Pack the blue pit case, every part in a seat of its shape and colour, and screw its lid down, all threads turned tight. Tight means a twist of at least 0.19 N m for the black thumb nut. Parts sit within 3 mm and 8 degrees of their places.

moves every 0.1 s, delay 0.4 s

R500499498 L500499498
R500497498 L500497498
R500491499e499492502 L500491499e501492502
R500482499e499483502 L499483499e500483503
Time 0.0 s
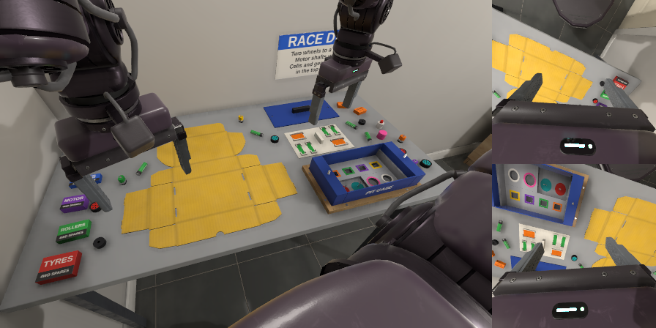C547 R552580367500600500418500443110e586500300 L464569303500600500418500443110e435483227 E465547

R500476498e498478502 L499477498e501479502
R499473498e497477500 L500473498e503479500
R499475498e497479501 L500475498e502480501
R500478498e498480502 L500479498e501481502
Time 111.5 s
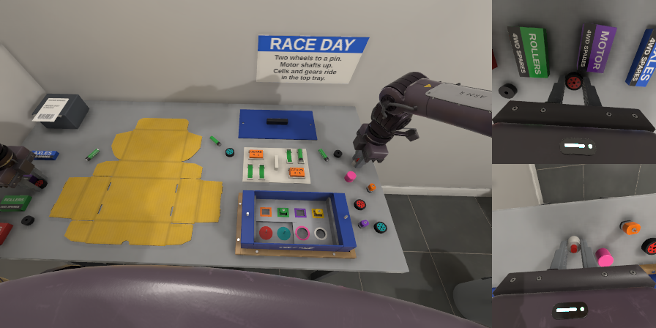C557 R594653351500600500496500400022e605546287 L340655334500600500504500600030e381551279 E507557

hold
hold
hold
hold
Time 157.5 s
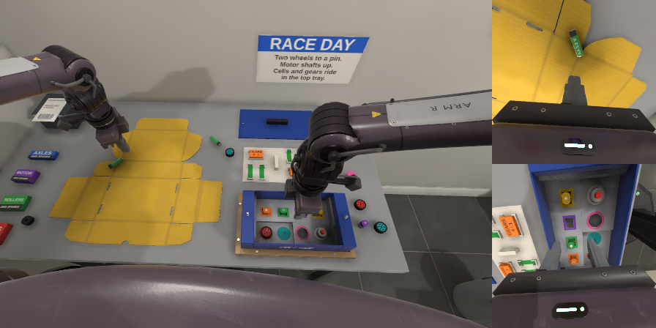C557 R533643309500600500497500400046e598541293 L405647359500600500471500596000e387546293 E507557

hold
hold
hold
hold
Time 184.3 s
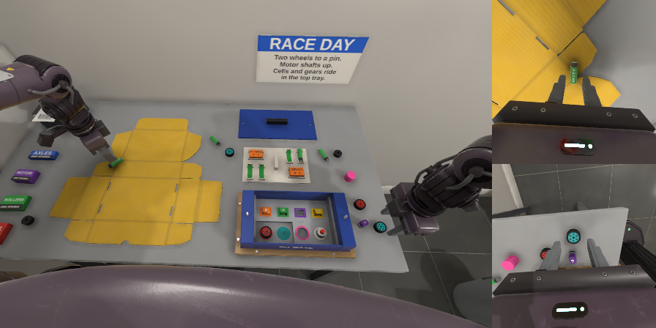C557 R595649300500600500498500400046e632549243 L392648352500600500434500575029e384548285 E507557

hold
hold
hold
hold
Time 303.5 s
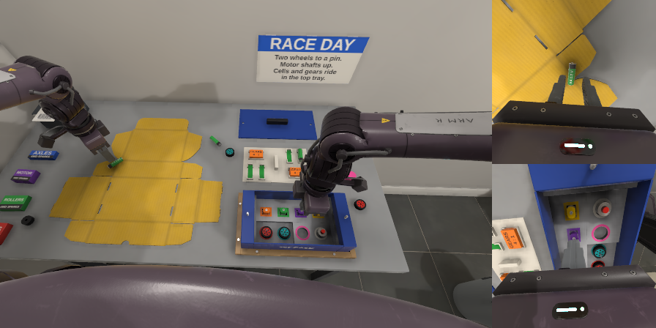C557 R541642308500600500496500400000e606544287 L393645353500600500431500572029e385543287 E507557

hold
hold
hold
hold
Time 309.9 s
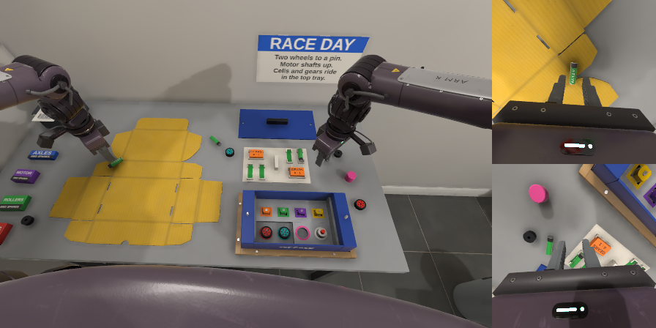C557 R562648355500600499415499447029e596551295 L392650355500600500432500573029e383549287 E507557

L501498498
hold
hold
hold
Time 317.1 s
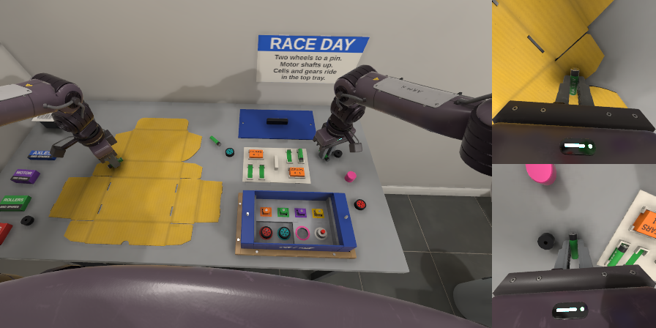C557 R567661363501600500407500463013e588559298 L392660355500600500432500573013e384553290 E507557

R500498498 L501491499500501500500
R500496498 L504483498500504500500
R501495499 L516476498500513500500
R501494499500500501500 L530473497500523500500
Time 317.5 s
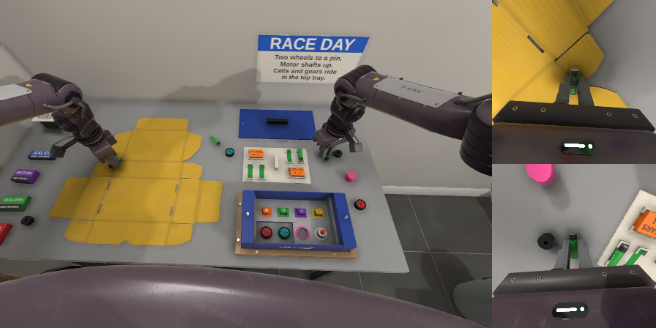C557 R567661363501600500407500463013e588559298 L392660355500600500432500573013e384553290 E507557

R501492499 L543477496500529501500e505487507
R500490498500502500500 L552484495500531500500e509488512
R497488498500504500500 L555490496500532500500e514491517
R494488498500506500500 L555494495500532500500e516494519
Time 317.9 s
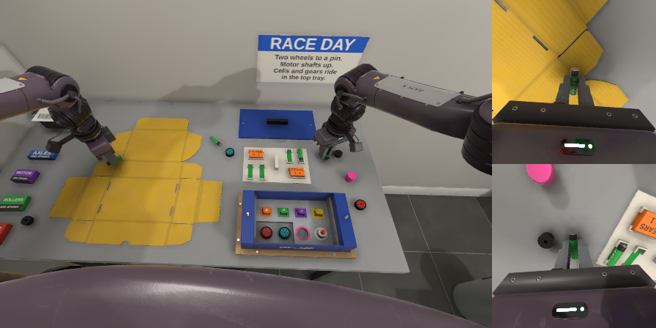C557 R567660362500600500407500463013e589559298 L396653354500600500443500582013e383549288 E507557

R491487498500508500500 L555496495500532500500e519495521
R488487498500508500500 L555497495500532500500e524495524
R485490498500508500500 L555499495500531500500e527497525
R484490498500509500500 L556499495500531499500e530496525
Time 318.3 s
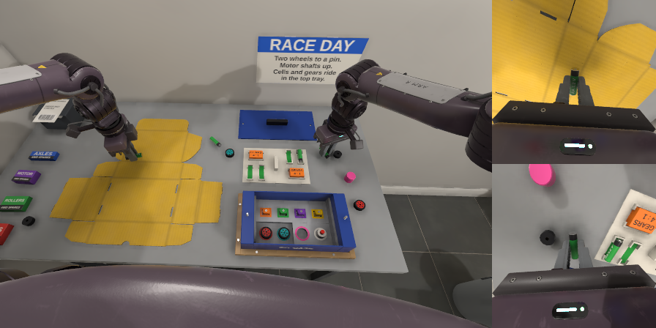C557 R566656362500600500406500467013e589557298 L418648353500600500487500599013e388546294 E507557

R483492498500509500500 L556500495500532499500e534495525
R483493498500509500500e488497505 L555501495500532500500
R484494497500508500500e488494506 L555501495500532500500
R485495498500507500500e488495506 L555502495500531500500
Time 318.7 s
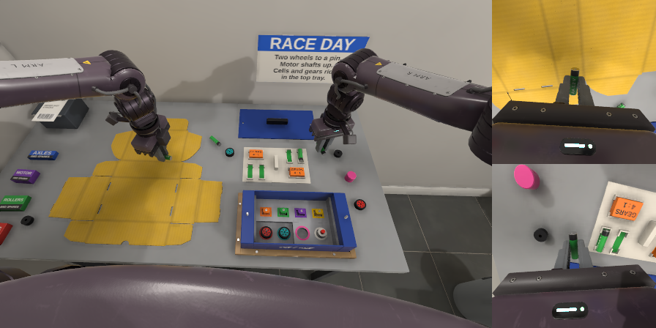C557 R559650362500600500402500481013e588555299 L446646351500600500541500591013e399543304 E507557

R486497498500507501500 L555503495500531500500
R488498498500506501500 L554503495500532500500e546499516
R490499498500505500500 L554502496500532499500
R492501498501504500500 L552504495500530499500
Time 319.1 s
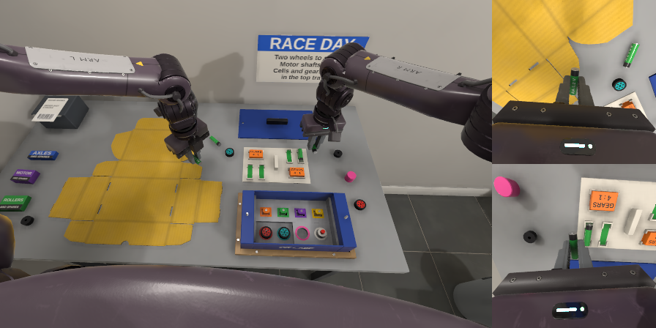C557 R554647359500600500400500493013e587552298 L473647345500600500579500561013e418541310 E507557

R495502498 L542504495501524500500
R497501499500501500500 L531502497501518500500
R498501498500501500500 L519501498500512499500
R499500498500501500500 L509501498500506499500
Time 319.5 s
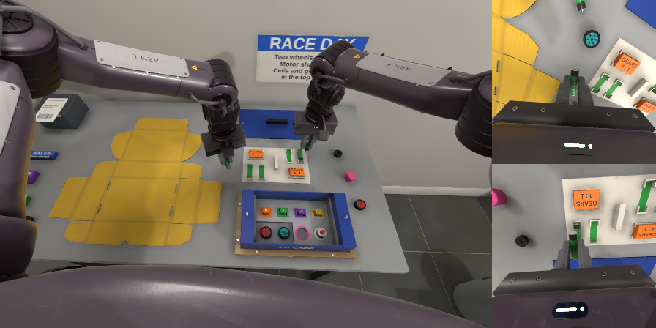C557 R550647359500600500400500500013e585552298 L494648344500600499597500523013e439541315 E507557

L502500499500502500500
hold
hold
hold
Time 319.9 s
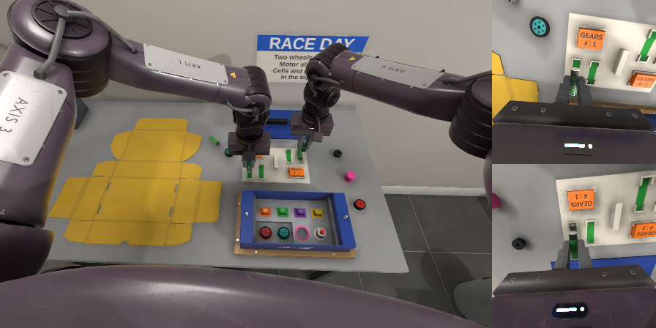C557 R548648359500600500400500503013e584553299 L506649343500600500600500497013e447542316 E507557

hold
hold
R499499499
R498499499
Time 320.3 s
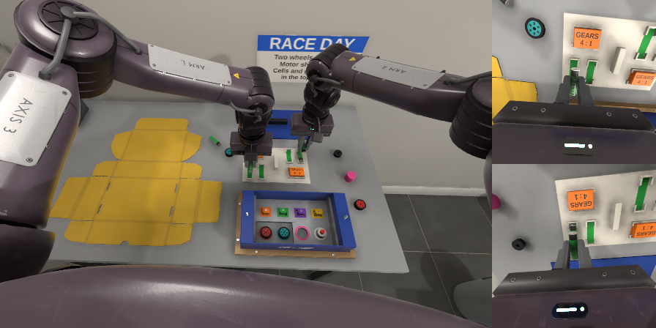C557 R549648359500600500400500503013e585553299 L506649343500600500600500497013e448542316 E507557

hold
hold
hold
hold
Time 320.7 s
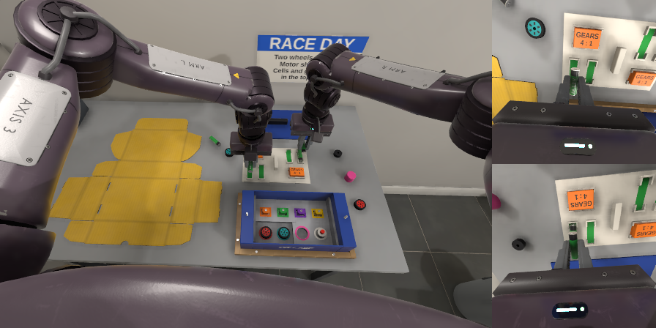C557 R548648359500600500400500503013e584553299 L506649343500600500600500497013e448542316 E507557

hold
hold
hold
hold
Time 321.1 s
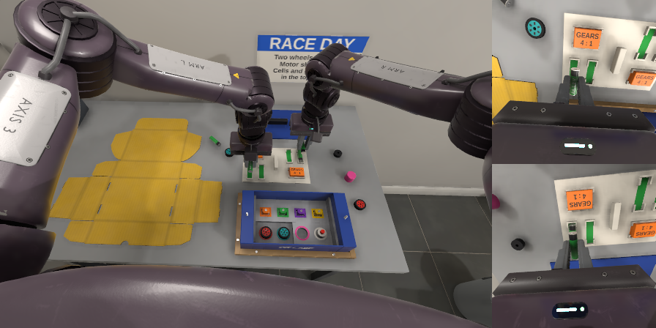C557 R548648359500600500400500503013e584553299 L506649343500600500600500497013e448542316 E507557

hold
L499499499
hold
hold
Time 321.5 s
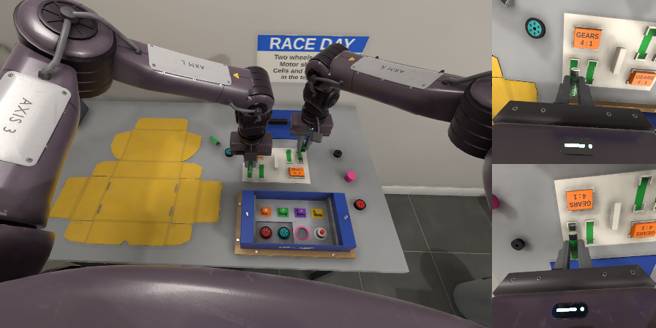C557 R548648359500600500400500503013e584553299 L506649343500600500600500497013e448542316 E507557

hold
hold
hold
hold
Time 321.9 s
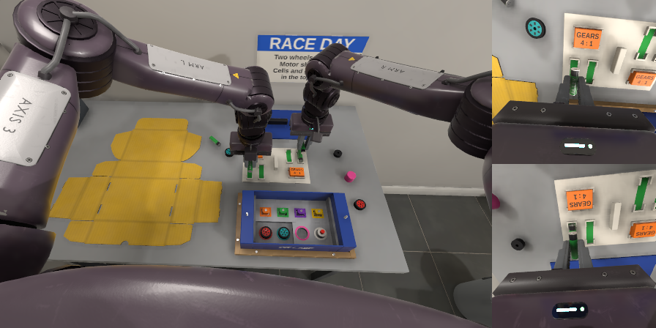C557 R548648359500600500400500503013e584553299 L506649343500600500600500497013e448542316 E507557

hold
hold
hold
hold
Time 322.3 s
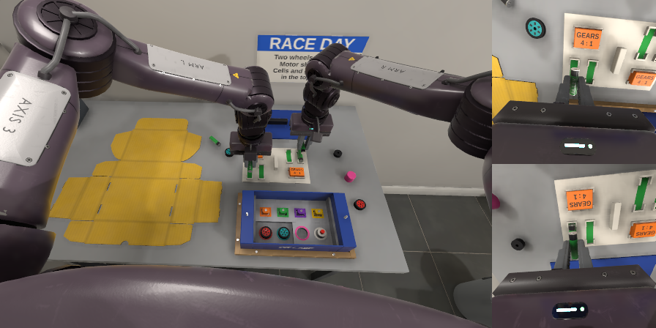C557 R548648359500600500400500503013e584553299 L506649343500600500600500497013e448542316 E507557

hold
hold
hold
hold
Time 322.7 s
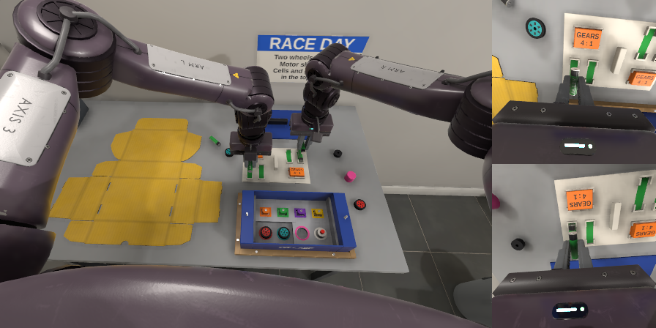C557 R548648359500600500400500503013e584553299 L506649343500600500600500497013e448542316 E507557

hold
hold
hold
hold
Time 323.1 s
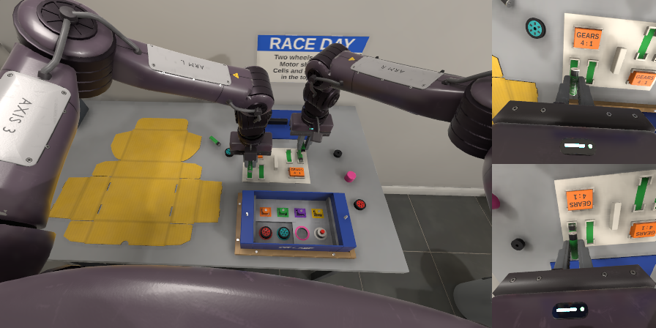C557 R548648359500600500400500503013e584553299 L506649343500600500600500497013e448542316 E507557

hold
hold
hold
L499500499
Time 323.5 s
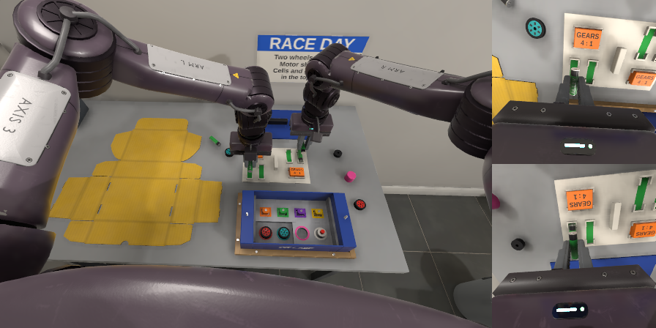C557 R548648359500600500400500503013e584553299 L506649343500600500600500497013e448542316 E507557

L499505499
L499511499
L500515499
L500516500
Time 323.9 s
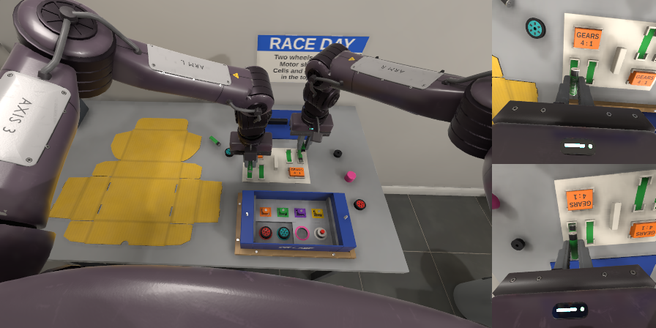C557 R548648359500600500400500503013e584553299 L506649343500600500600500497013e448542316 E507557

L500513499
L499508499
R500499498 L499505499
L499504499
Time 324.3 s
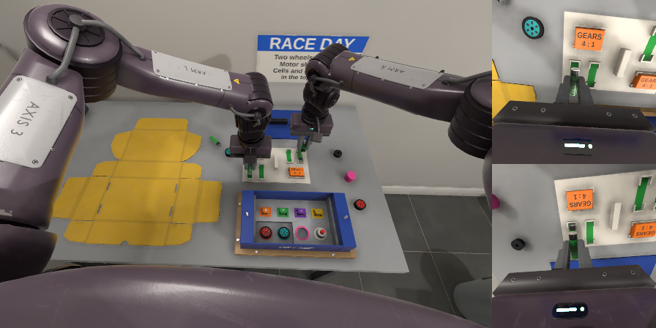C557 R548648359500600500400500503013e584553299 L506656343500600500600500497013e449546316 E507557

L500503499
hold
hold
hold
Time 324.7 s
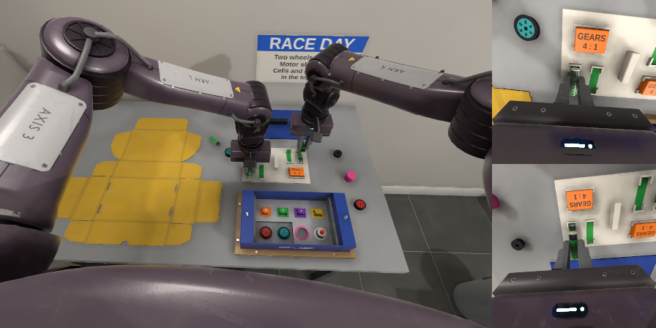C557 R548648359500600500400500503013e584553299 L506659343500600500600500497013e450548316 E507557

hold
hold
hold
hold
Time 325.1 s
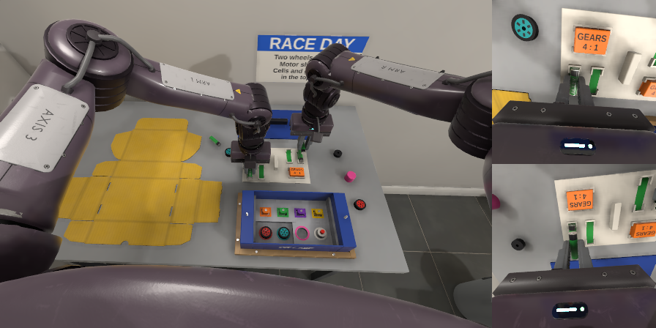C557 R548648359500600500400500503013e584553299 L506659343500600500600500497013e450548316 E507557

hold
hold
hold
hold
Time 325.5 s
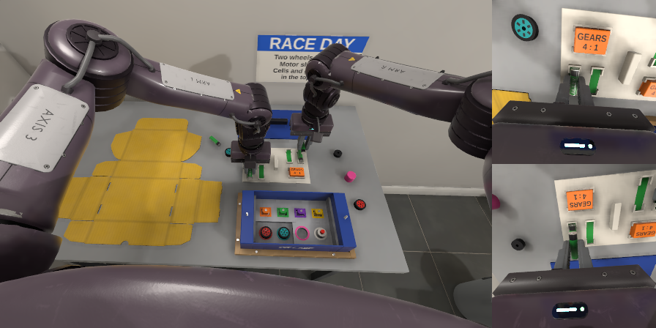C557 R548648359500600500400500503013e584553299 L506659343500600500600500497013e450548316 E507557

hold
hold
hold
hold
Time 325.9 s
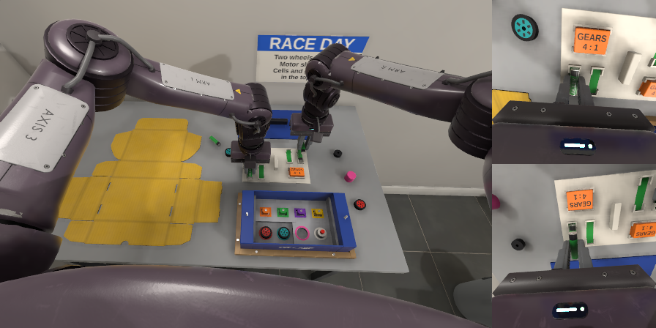C557 R548648359500600500400500503013e584553299 L506659343500600500600500497013e450548316 E507557

hold
hold
hold
hold
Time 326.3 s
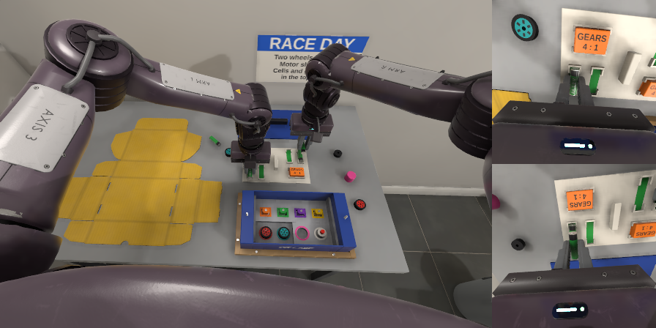C557 R548648359500600500400500503013e584553299 L506659343500600500600500497013e450548316 E507557

hold
hold
hold
hold
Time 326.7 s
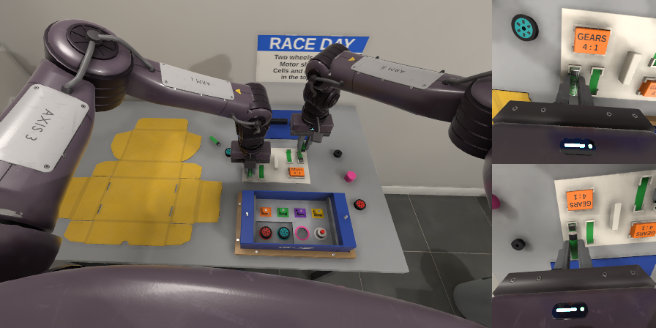C557 R548648359500600500400500503013e584553299 L506659343500600500600500497013e450548316 E507557

hold
hold
hold
hold
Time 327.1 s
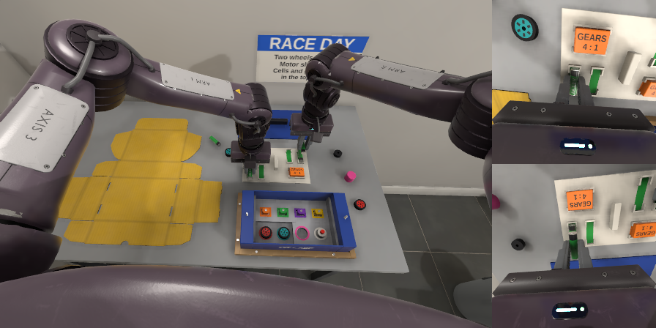C557 R548648359500600500400500503013e584553299 L506659343500600500600500497013e450548316 E507557

hold
hold
hold
hold
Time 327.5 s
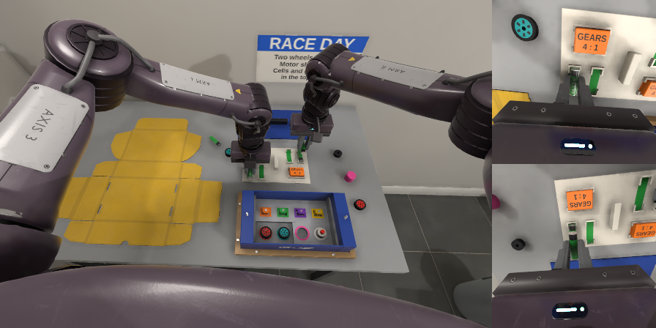C557 R548648359500600500400500503013e584553299 L506659343500600500600500497013e450548316 E507557

hold
hold
hold
hold
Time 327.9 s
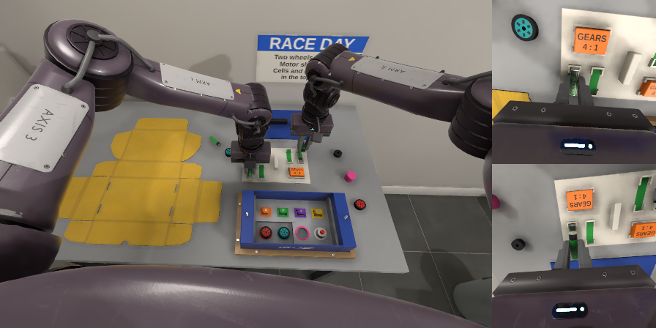C557 R548648359500600500400500503013e584553299 L506659343500600500600500497013e450548316 E507557

hold
hold
hold
L499499499500500500510
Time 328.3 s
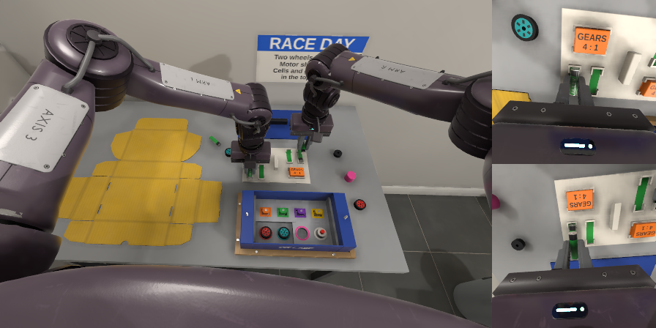C557 R548648359500600500400500503013e584553299 L506659343500600500600500497013e450548316 E507557

L499499499500500500509
hold
hold
hold
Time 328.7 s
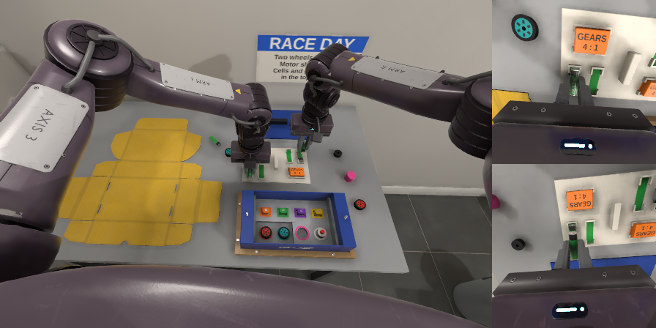C557 R548648359500600500400500503013e584553299 L506659343500600500600500497013e450548316 E507557

L500494499
L499488499
L494481505500493500500e494488500
L486475513500485500507
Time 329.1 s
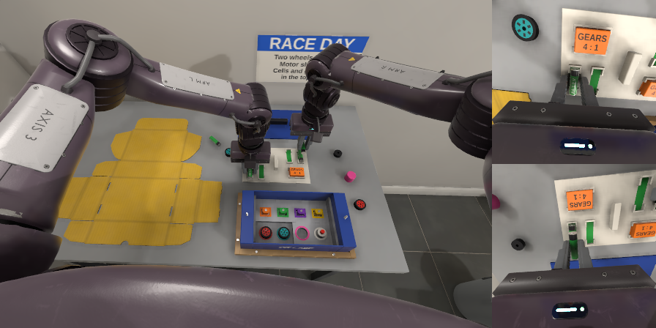C557 R548648359500600500400500503013e584553299 L506659343500600500600500497022e450548316 E507557

L477478522500480500500
L469487530500477500500
L465494533500476500500
L465498534500476500500
